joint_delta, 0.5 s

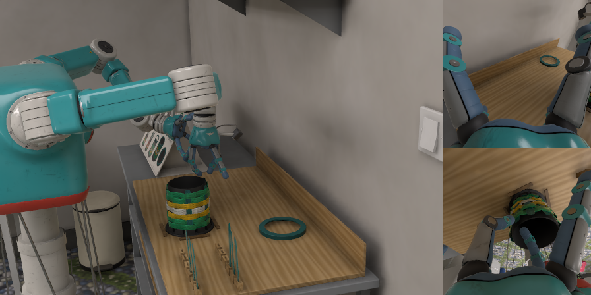R joints 94 41 -88 98 -79 77 57, 437 -107 979, -5 0 -100, -96 -27 5, 17, tips 0 -15 123, 96 0 108, 0 16 123, -96 0 109. L joints 83 65 -113 118 -58 -40 -80, 511 141 1012, 70 -70 -14, -43 -57 70, 126, tips 0 94 109, 92 0 111, 0 -94 110, -95 0 109. Torso joints 474. Base. Camera -1 -1533 1492, 31 91 -29, 94 -34 -4

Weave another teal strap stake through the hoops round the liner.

R492664501664485492558501t500500500i500500500m500500501r500500500 L500500500500500500500500t500499500i502500499m500500500r501500500 B500500500
